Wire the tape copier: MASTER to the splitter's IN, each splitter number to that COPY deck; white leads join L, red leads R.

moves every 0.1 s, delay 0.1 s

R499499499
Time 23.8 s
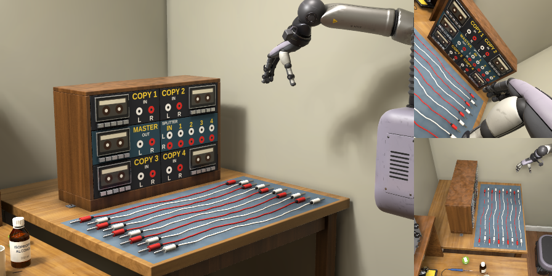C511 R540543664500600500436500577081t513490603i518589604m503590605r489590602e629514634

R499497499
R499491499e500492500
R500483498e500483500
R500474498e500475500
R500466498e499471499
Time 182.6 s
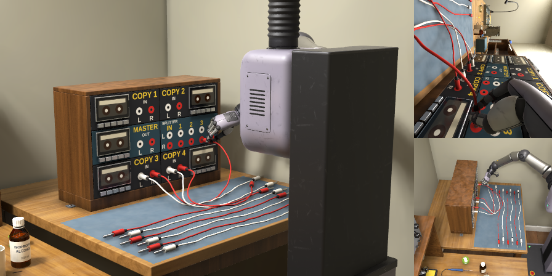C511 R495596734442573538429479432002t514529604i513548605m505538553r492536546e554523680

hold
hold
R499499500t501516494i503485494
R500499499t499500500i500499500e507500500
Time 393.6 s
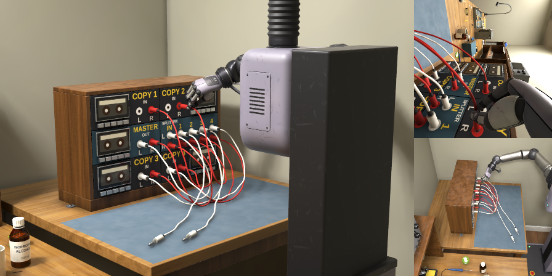C511 R481567716443574536430479431000t513532604i514545606m505537558r492534552e581531677

R484500516500500500500
Rm500500498r500500498
R488501512
Rm500500498r500501498
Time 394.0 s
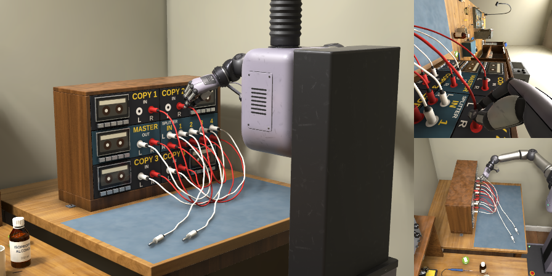C511 R478567719443574535431479431000t516531605i514545606m505537556r492534550e577531678

hold
hold
R497500503m500501499r500501499
R499500500t498513495i502489495m500500501r500500501
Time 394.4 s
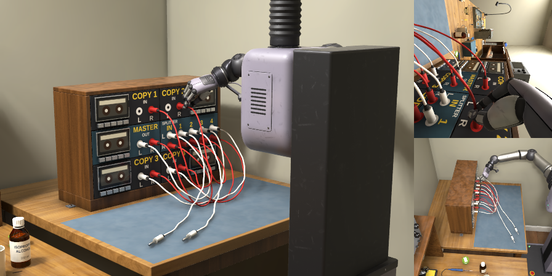C511 R478567719443574535431479431000t516531605i514545605m505537554r492535548e576531678

R500500499t497500499i500502499m500500504r500499504
R502499498t497491500i499512500m500499507r500500506
R507492494t497489500i499513500r500499505
R514485487501499500500t497489500i499512500m500500504r500499504
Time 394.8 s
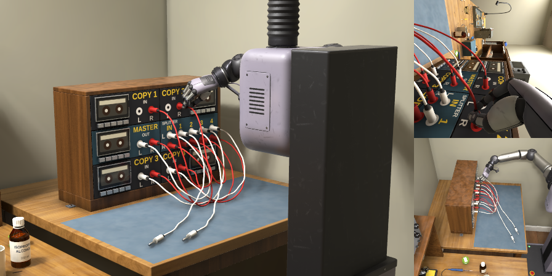C511 R478567719443574535430479431005t514526605i513552605m505536559r492535553e577531678

R520485472501494500500t499496500i500504500
R521490456502487501500
R517505441502478501500t500501500i500499500m500500501
R511518432503471501500
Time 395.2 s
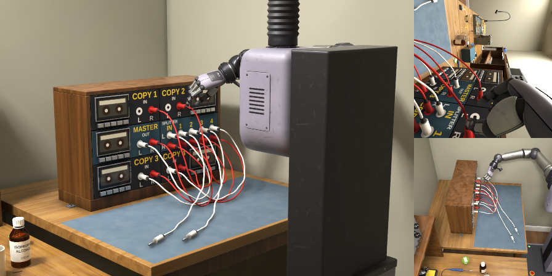C511 R484563710440573532436480426015t513520605i513559605m505537562r492534555e584530675

R507528427504467501500
R505532425504465501500
R503534424504465501500
R502535424504464502500
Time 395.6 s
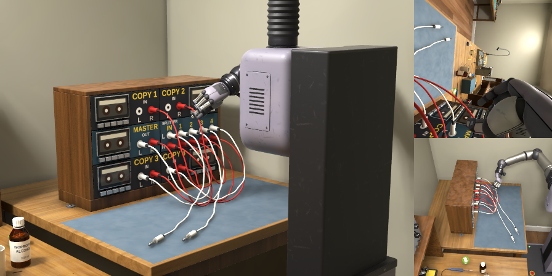C511 R486572687431572513466483408014t512520605i513558605m505536562r492534556e589532674

R498535424504463502500
R495536426504462502500
R491537428504461501500
R487538431504461501500e448515514
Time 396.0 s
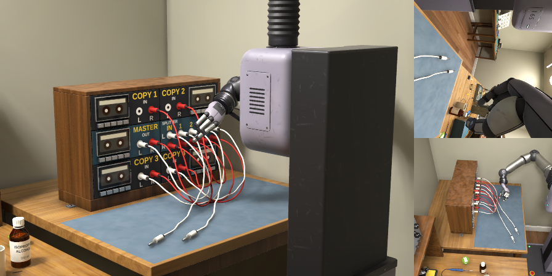C511 R486583662430570488505488401014t512520605i513558605m505536562r492534556e584535676

R482538435504461501500e437517513
R478538438505461502500e428521508
R474538442505460502500
R471538444505460502500
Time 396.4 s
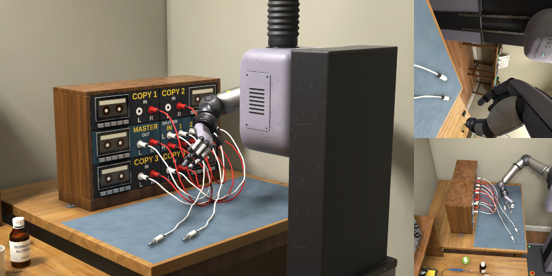C511 R480596641440570462547493412014t512520605i513558605m505536562r492534556e566539680

R468539445505460502500
R467539447505461502500
R470542450504466501500
R474544456504472501500
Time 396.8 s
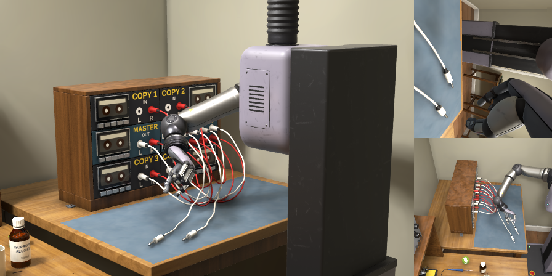C511 R471608624460572443580498440014t512520605i513558605m505536562r492534556e538546677

R482542466503482501500
R489535478
R495523488
hold
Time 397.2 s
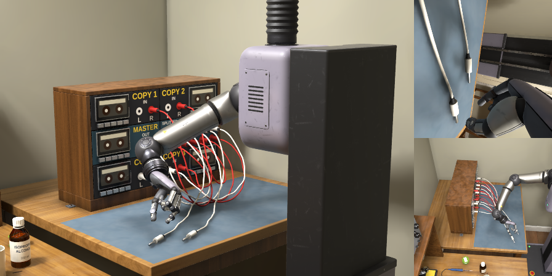C511 R465621613471573438591499458014t512520605i513558605m505536562r492534556e519554666

R500504498
R500501499
hold
hold
R499509499500501500500e501508500
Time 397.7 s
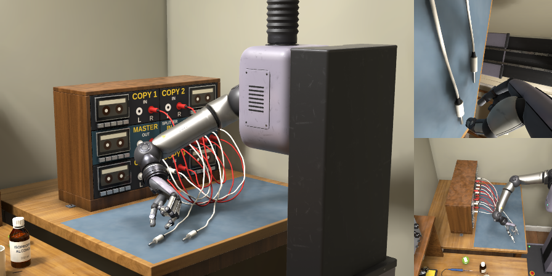C511 R465623612471573438591500458014t512520605i513558605m505536562r492534556e518556665

R499518499
R499524499500502500500
R499522499500501500500
R500516499
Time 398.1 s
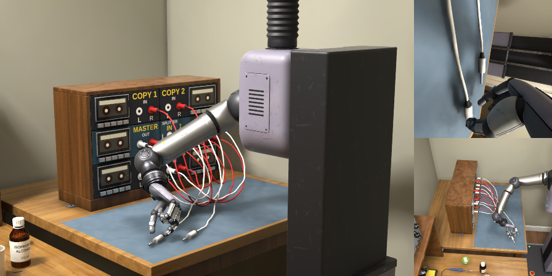C511 R465628612470573438590500456014t512520605i513558605m505536562r492534556e518559664

hold
hold
hold
Rt501505500i500497500
Ri500496500
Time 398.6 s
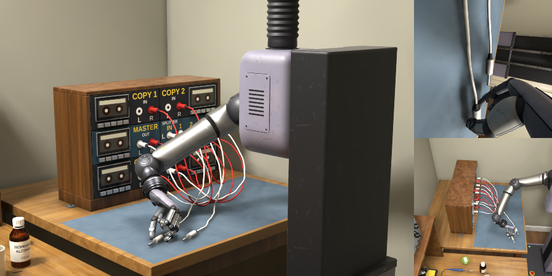C511 R465631612470573438590500456014t512520605i513558605m505536562r492534556e518561662

Rt501505500
Rt501505500i501495500
Rt501505500i501495500
Rt501506500i501494500
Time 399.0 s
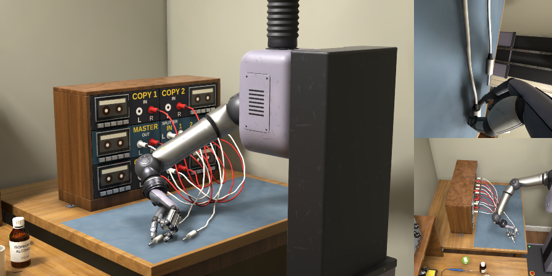C511 R465631612470573438590500456009t512525605i512556606m505536562r492534556e518561662

Rt501506500i501493500
Rt501506500i501492500
Rt501502499i501495499
Rt501511496i502486495m500500499r500500499
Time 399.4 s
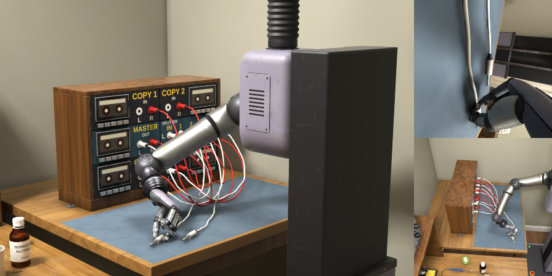C511 R465631612470573438590500456003t512530605i512553607m505537562r492534556e518561662

Rt502521491i504477490m500500497r500500497
Rt504527487i506472486
R499500500i505472486m500500497r500500498
R500491502i504472486m500500497r500500498
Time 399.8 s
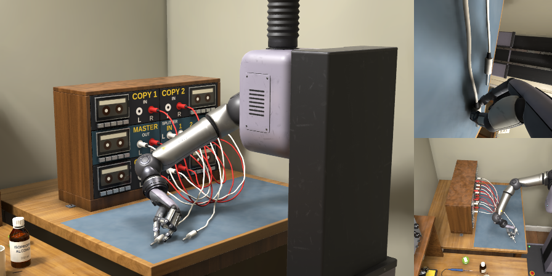C511 R465631612470573438590500456000t512532604i514552606m505537560r492534553e517561662

R501476503500501500500r500500498
R504457510499505500500t504523490i505475489m500500497r500500498
R508444519498510500500t502515494i503482493r500500498
R511442528495520499500t502513495i503484494m500500497r500500498
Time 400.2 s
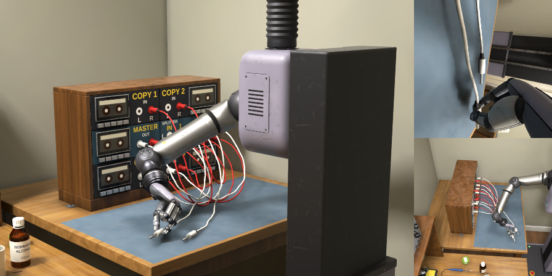C511 R465626613470573439589500455000t512532604i513552606m505537557r492534551e519558665

R513446534492530499500t502516494i503482493r500501498
R513452537490537498500t503520492i504479491m500500498r500501498
R513455537489540498500t503522491i504477490m500501498
R511457537489540498500t504525489i505475489r500501499
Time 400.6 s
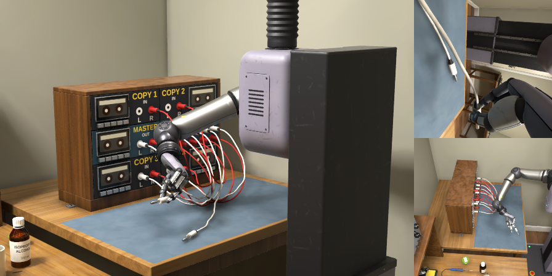C511 R468608624454569445574495433001t512531604i513551606m506537554r492535548e536549676

R509458538489540499500t503522490i504477490
R507458540490540499500t503520492i503479491r500501499
R505458542489540499500t502512496i502486495e562489499
R503458544489540498500e559494494
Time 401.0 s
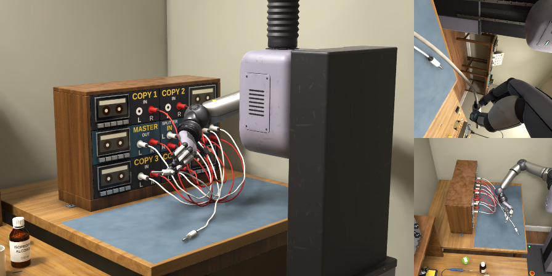C511 R471595637434565462538485409001t512531604i514551606m506538553r492536547e558545680

R500458545489540498500
R497458547490541498500t502514495
R495458549490541498500t502515495i502485495
R493457552490541499500t502514495i502486495
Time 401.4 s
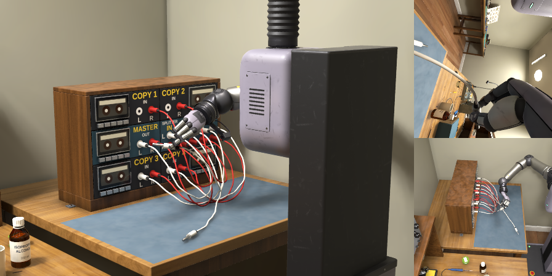C511 R471581652424564487494473404002t513530605i513551606m506538553r492536547e575542678

R491458553490540499500
R487461555490539499500
R483466553490537499500
R476480547492528500500
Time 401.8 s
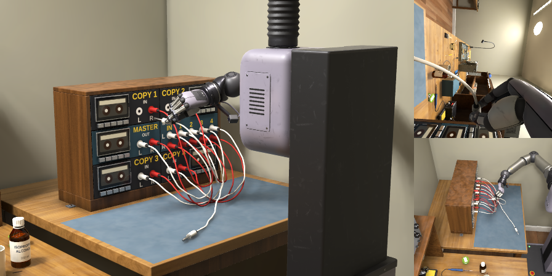C511 R469568670425565514453464419002t513530605i513551606m506538553r492536547e583536676

R471495538495519500500t502515495i503485495
R470508529t502518493i503482493
R472513521t502516494i503484494e473511508
R481510512t502514495i502486495e482512505
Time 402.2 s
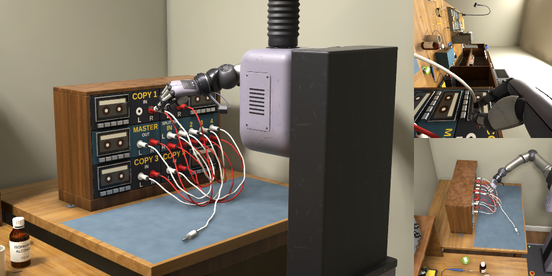C511 R461565684431567528435459436001t513531605i513551606m506538553r492536547e578533678

R490506505
hold
hold
hold
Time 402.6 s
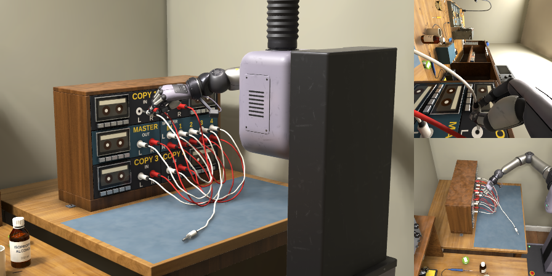C511 R456567688431567528434459437002t513530605i513551606m506538553r492536547e573536679

hold
hold
R497498502498499497500
R494498506495497495500
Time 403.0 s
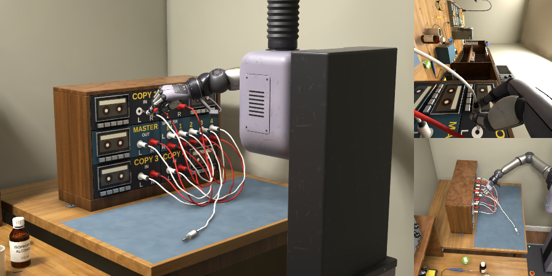C511 R456568688431567529434459437002t513530605i513551606m506538553r492536547e573536679

R490497510
R487498513497498497500
R486499514
R487499513
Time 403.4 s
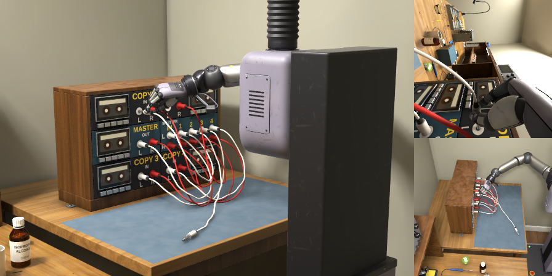C511 R453567691434571524434459437002t513530605i513551606m506538553r492536547e569535680

R490499508
Rt500515495i502485495
Rt500518493i503483493
Rt500521491i503480492
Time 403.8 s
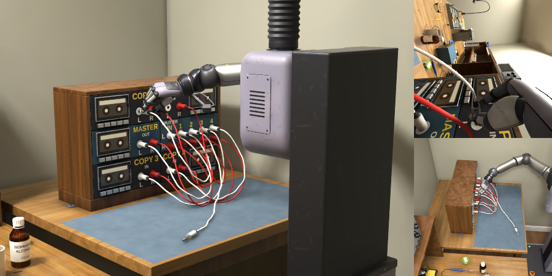C511 R451567693434571523434459437002t514530605i513551606m506538553r492536547e565536681

Rt501523490i504478491
Rt501525488i502476488
Rt501527487i499473486
hold
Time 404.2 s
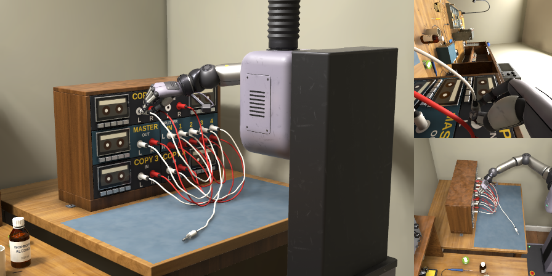C511 R451567694434571523434459437001t514531604i514551606m506538553r492536547e564536681

hold
hold
hold
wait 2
R499499500t501519492i502481492
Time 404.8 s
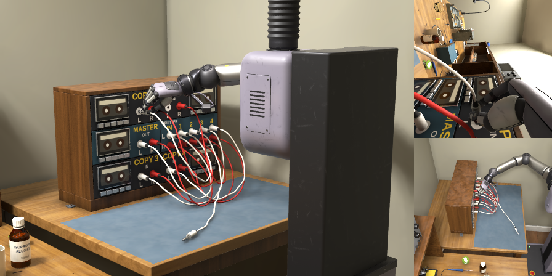C511 R451567694434571523434459437001t514531605i514551606m506538553r492536547e564536681

R500499499t500506498i500494498
R500499499t500499500i501501500
R501499498t500498500i501502500
R503500495t500497500i500503500
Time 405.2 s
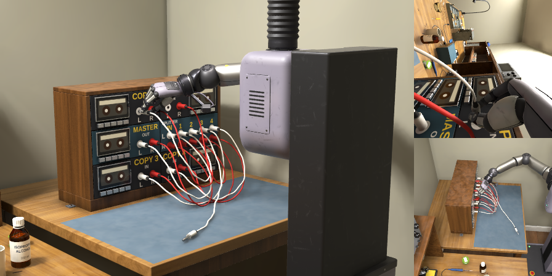C511 R451567693434571523434459437004t514529605i513552606m506538552r492536547e565536681

R506500491t500497500i500504500
R507500488i500503500
R507499489t500497500i500501500m500499504r500499503
R505499491t499498500i499499500m500500505r500498505
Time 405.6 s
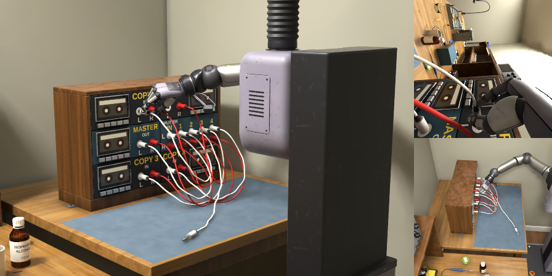C511 R452567691434571524434459437009t514526605i513556606m506538553r492536547e567535680

Rm500500505r500498506
Rm500501504r500499505
Rm500500502r500500504
Rm500500502
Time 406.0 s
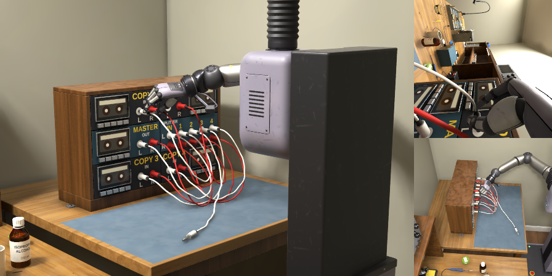C511 R453567690434571524434459437010t513524605i513555606m506538559r492534554e568535680

hold
Rt500506500i501493500m500499503
R500500499
Rt500506500i501493500
Rt500506499i501493499
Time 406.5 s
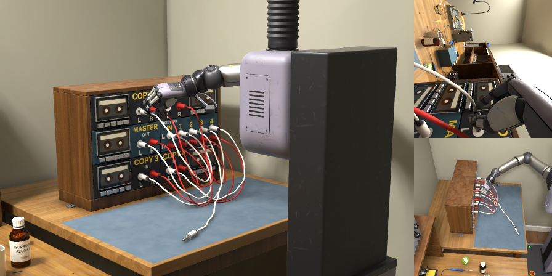C511 R453567690434571524434459437003t513528605i513550606m506537562r492534555e568535680

Rt500506499i501493499
Rt500504498
Rt501512496i502487495m500500498r500500498
Rt502519493i504480492m500500497e501505501
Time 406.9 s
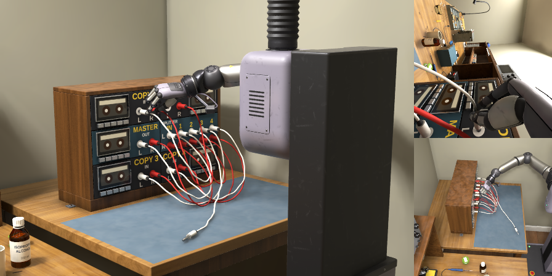C511 R454567690434571524434459437000t513531605i514547606m506536562r492534555e568535680

Rt502521492i504480491r500500497
Rm500500497
Rr500500498
Ri504480491m500500497r500500498
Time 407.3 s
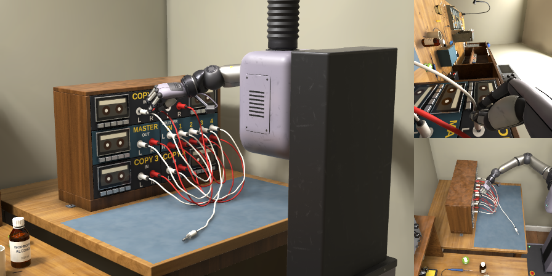C511 R454567690434571524434459437000t513532605i514545606m506536559r492534552e568536680

R497499502r500500498
R493500506
R489499510m500500498r500500498
R485500514
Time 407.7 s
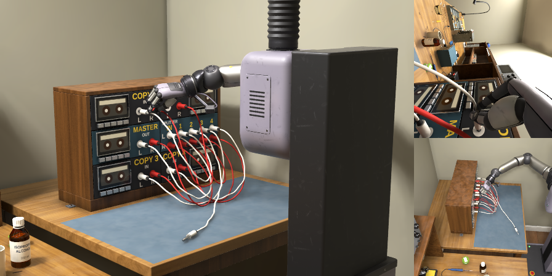C511 R453567690434571523434459437000t514532605i514545606m506536556r492534550e568537680

R485500515
Rm500501498r500501499
hold
hold
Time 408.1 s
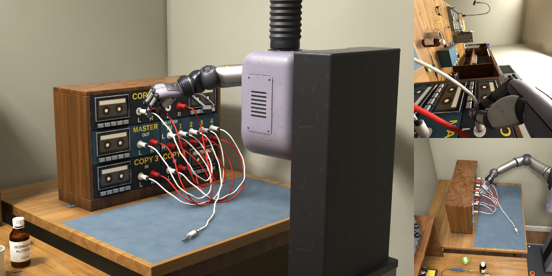C511 R451568691434572522434459436000t517532605i515539604m506537554r492535548e564538680

Rr500501499
hold
R493498512i503487493
R497498508t497513495i501493496m500500502r500500501
R501497504t496501498i499506500m500499506r500499504
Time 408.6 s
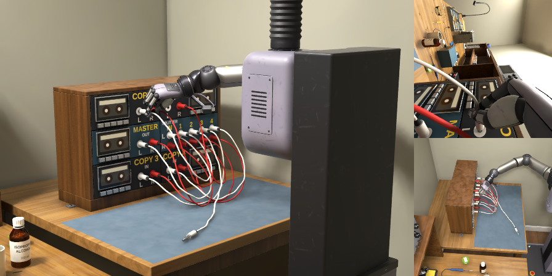C511 R451568691434572522434459436000t517532605i515539604m506538553r492536547e564538681

R503497502t495493500i498514502m500499507r500500506
R503497500t495491500i498515501r500500505
R504497498t495491500i498514501r500499504
R505499493t496495500i499507500m500500502
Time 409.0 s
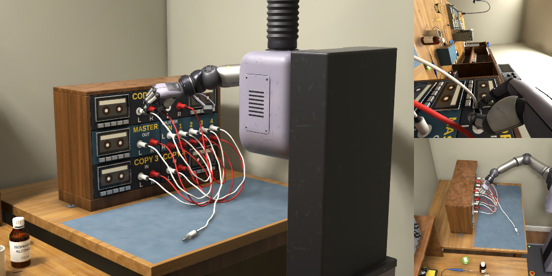C511 R452567692434571524434459437007t514525604i513553605m506536560r492535553e567537680

R505499493t500499500i500501500r500499502
Rt501501500m499500502
Rt501502500i500498500
hold
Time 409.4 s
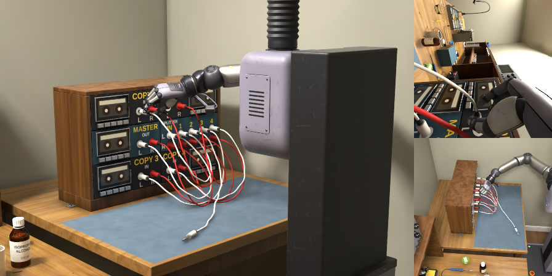C511 R453567690434571524434459437010t512523604i513556605m505536562r492534556e568536680

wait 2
Rt500504500i500496500
R499498498
Rt500504500i500496500
Rt500504500i501496500
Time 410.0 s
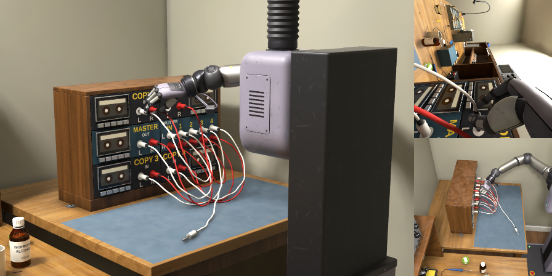C511 R453567690434571524434459437004t513527604i513552605m505536562r492534556e568536680

Rt500504500i501496500
Rt500504500i501496500
Rt500499500i500496500
Ri500496500
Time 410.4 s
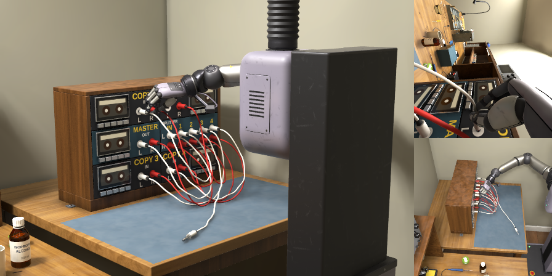C511 R453567690434571524434459437000t513530605i514548605m505536563r492534556e568536680

Rt500502499i500499499
Rt501511497i501494497m500500499r500500499
Rt501516494i502489495m501500497r500500497
Rt501512497i502491497
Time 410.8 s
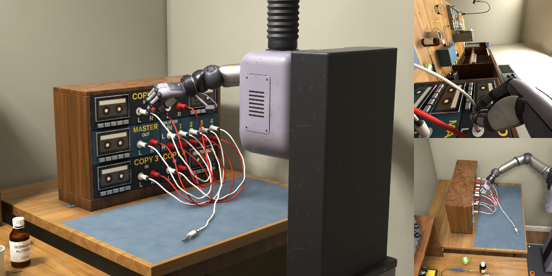C511 R453567690434571524434459437000t513531604i514546605m505537562r492534555e568536680

Rt501511497m500500497r500500498
Rm500500497r500500498
Rt501512496i501490496r500500498
Ri501489496m500500497r500500498
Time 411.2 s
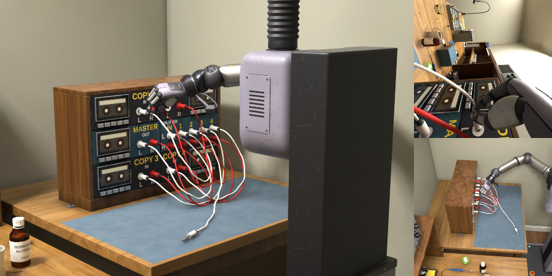C511 R453567690434571524434459437000t513532605i515546605m505537558r492534551e568536680

R497499501r500500498
R493499505t501513495i501488495m500500497r500500498
R489500509i501488495r500500498
R486500513t501515494i502486494m500500498r500501498
R485500514t500518493i503485493m500501498
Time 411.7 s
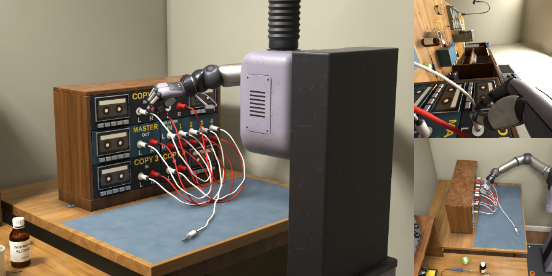C511 R453567690434572523434459437000t515531605i514545605m505537554r492534549e567536680

Rt499520492i502483492
Rr500501499
hold
hold
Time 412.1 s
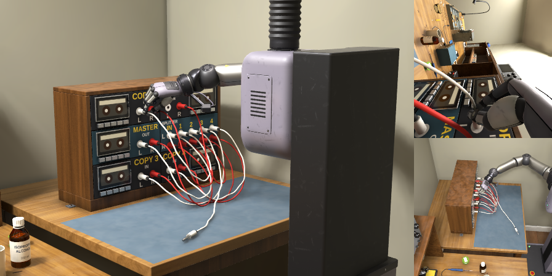C511 R450567693434572523434459437000t517530605i514544604m505538553r492535548e564537681

hold
hold
R498501502t498518493i502487494m500500501
R500500500t497507497i500497498m500500503r500499503
R501500498t496495499i498508500m500498507r500498507
